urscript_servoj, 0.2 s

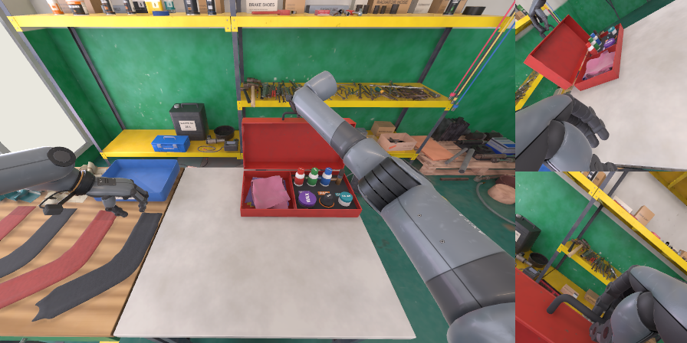R joints 74 23 -40 41 32 -49 32, 873 -166 1115, 31 1 -95, 95 0 31, 5, tips 17 38 122, 25 60 124, 6 60 124, -13 40 61. L joints 65 104 -81 109 133 -44 -59, 493 385 978, 0 0 -100, -54 84 0, 30, tips 17 -23 124, 26 -70 124, 6 -70 124, -13 -40 67. Torso joints 699. Base. Head 0 42. Camera 134 0 1461, 74 0 -67, 0 -100 0
servoj([1.2930, 0.4052, -0.6990, 0.7120, 0.5589, -0.8519, 0.5638]) # right
rq_move(241) # right
set_thumb([0.017, 0.038, 0.122]) # right
set_index([0.025, 0.060, 0.124]) # right
set_middle([0.006, 0.060, 0.124]) # right
set_ring([-0.013, 0.040, 0.061]) # right
servoj([1.1280, 1.8069, -1.4186, 1.8963, 2.3286, -0.7675, -1.0314]) # left
rq_move(175) # left
set_thumb([0.017, -0.023, 0.124]) # left
set_index([0.026, -0.070, 0.124]) # left
set_middle([0.006, -0.070, 0.124]) # left
set_ring([-0.013, -0.040, 0.067]) # left
set_torso([0.699])
set_base([0.000, 0.000, 0.0000])
set_head([0.0012, 0.7341])

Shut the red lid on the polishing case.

servoj([1.2928, 0.3999, -0.7018, 0.7005, 0.5591, -0.8436, 0.5637]) # right
rq_move(255) # right
set_thumb([0.018, 0.047, 0.119]) # right
set_index([0.025, 0.056, 0.123]) # right
set_middle([0.006, 0.055, 0.122]) # right
set_ring([-0.013, 0.041, 0.058]) # right
servoj([1.1281, 1.8051, -1.4186, 1.8944, 2.3283, -0.7681, -1.0311]) # left
rq_move(176) # left
set_thumb([0.017, -0.023, 0.123]) # left
set_ring([-0.013, -0.040, 0.066]) # left
set_base([0.000, 0.000, 0.0006])
set_head([-0.0007, 0.7337])
